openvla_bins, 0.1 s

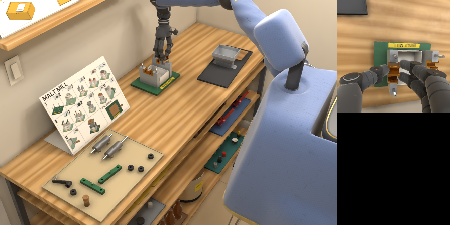R -24 -315 2241, 1 90 44, -58 36 -73, 20, tips 0 -21 176, 15 21 178, -15 21 178. Base. Camera 1297, 1 -78 -63

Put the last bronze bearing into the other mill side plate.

128 129 129 128 128 128 9 128 128 128 128 128 128 128 128 128 128 128 128
